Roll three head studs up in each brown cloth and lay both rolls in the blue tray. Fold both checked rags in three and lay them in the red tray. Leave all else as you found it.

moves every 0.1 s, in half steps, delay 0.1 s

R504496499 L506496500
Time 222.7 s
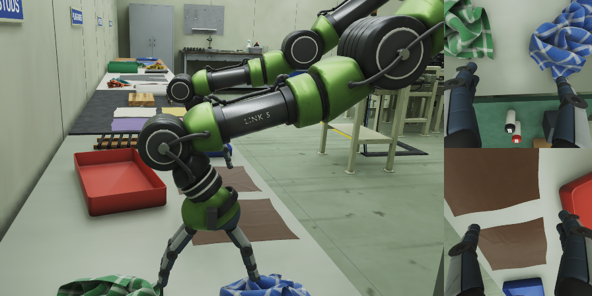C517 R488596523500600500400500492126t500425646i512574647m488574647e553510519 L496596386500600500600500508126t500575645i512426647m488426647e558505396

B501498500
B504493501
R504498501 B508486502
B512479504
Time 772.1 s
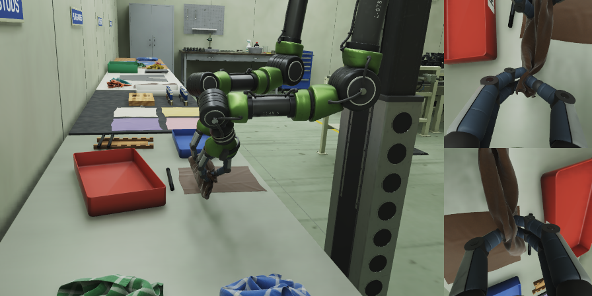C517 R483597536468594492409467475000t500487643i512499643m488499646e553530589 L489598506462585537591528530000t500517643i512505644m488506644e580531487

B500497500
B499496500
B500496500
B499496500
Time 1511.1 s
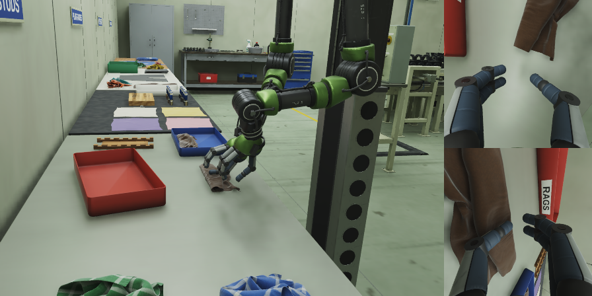C517 R492614568418555482447416488016t500482646i512516647m488516647e557531648 L509606529459591509584533543040t500529646i512472647m488472647e598529537

R515504507
R515504507
R515504505
R515502505
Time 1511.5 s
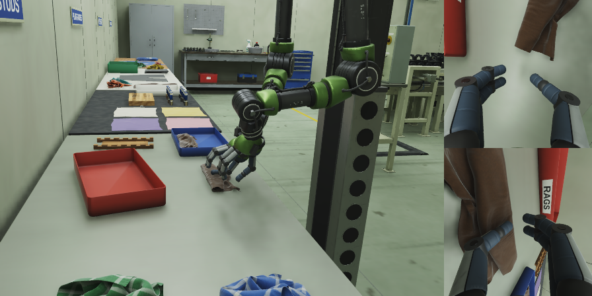C517 R493615569418555482447416488016t500482646i512516647m488516647e557531649 L509606529459591509584533543040t500529646i512472647m488472647e598529537

R517504506
R517504506
R515504505t500495501
R515504507
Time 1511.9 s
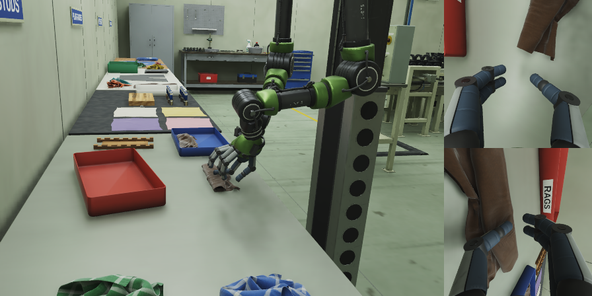C517 R496615569418554482447416488017t500482645i512516647m488516647e557531650 L509606529459591509584533543040t500529646i512472647m488472647e598529537

R516504508
R516504508
hold
R509504505t500494502
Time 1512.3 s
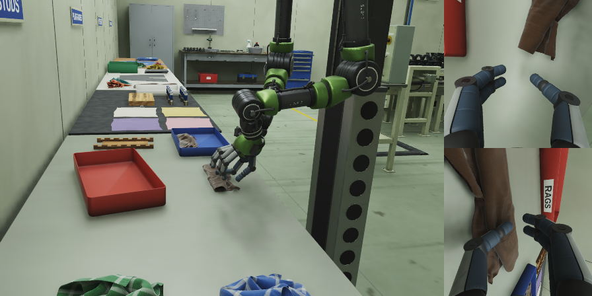C517 R497615570418554482447416488016t500483645i512516647m488516647e557530651 L509606529459591509584533543040t500529646i512472647m488472647e598529537

hold
hold
hold
R501494503
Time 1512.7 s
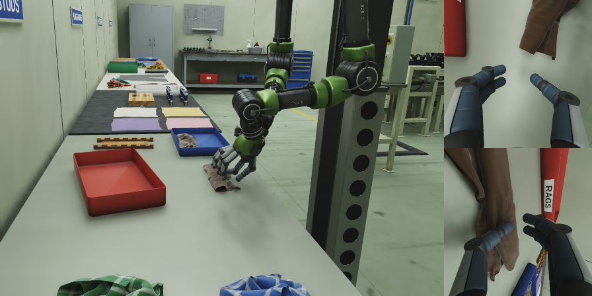C517 R498615570418554482447416488016t500483645i512516647m488516647e557530651 L509606529459591509584533543040t500529646i512472647m488472647e598529537

R501488503
R499480502
R494478500
R480480498t500499500
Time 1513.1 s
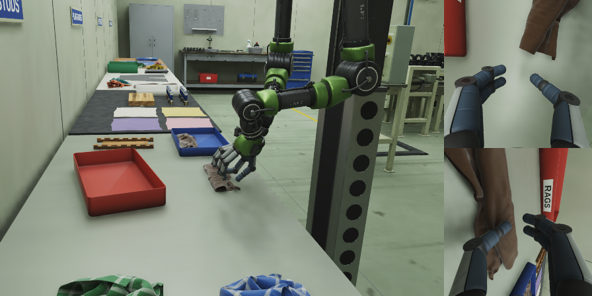C517 R498614570418555482447416488020t500479647i512516647m488516647e557530652 L509606529459591509584533543040t500529646i512472647m488472647e598529537

R466488493t500504499
R458494493t500505499
R456498492t500504499
R465504493
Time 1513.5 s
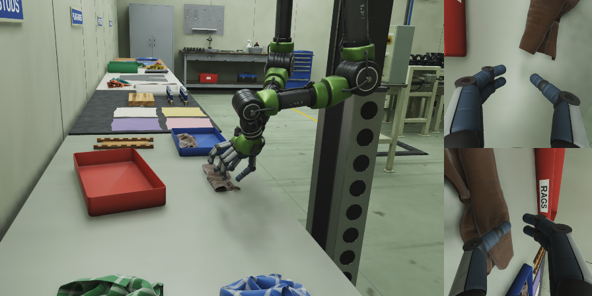C517 R494611569418555482447416488018t500480646i512516647m488516647e558530651 L509606529459591509584533543040t500529646i512472647m488472647e598529537

R476510496
R488514498
R496514499
R500510500
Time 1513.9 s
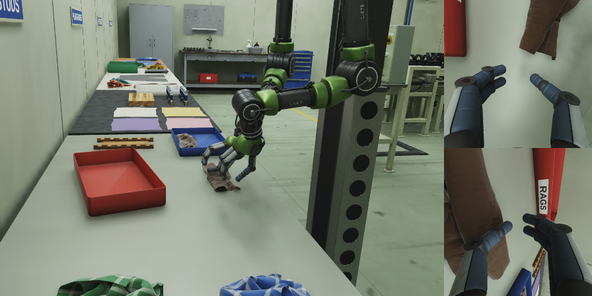C517 R489613568418555482447416488017t500482646i512516647m488516647e557531648 L509606529459591509584533543040t500529646i512472647m488472647e598529537

hold
hold
hold
hold
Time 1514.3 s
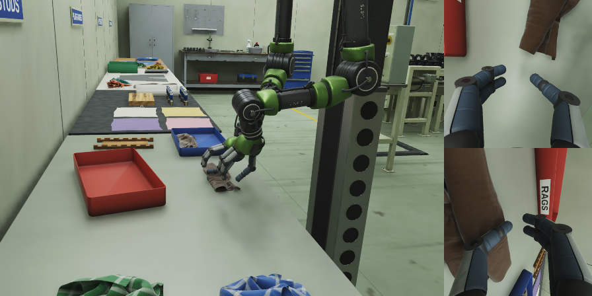C517 R489614568418554482447416488017t500482646i512516647m488516647e557531647 L509606529459591509584533543040t500529646i512472647m488472647e598529537

R502502501
R502504501
R502506501
R502506501
R502506501
R501506503
